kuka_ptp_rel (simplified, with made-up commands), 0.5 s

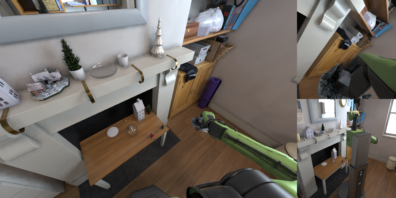R joints -27 63 114 -53 76, 428 -470 450, 22 -20 -95, 84 -46 29, 32, tips 15 28 124, 21 75 125, 4 76 125, -13 76 122. Torso joints 769. Base. Head -14 45. Camera 130 -21 1057, 69 -17 -70, -25 -97 0

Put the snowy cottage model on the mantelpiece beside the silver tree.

PTP_REL {A1 18.38, A2 -11.71, A3 11.83, A4 -22.05, A5 -16.26}
GRIP(17.6)
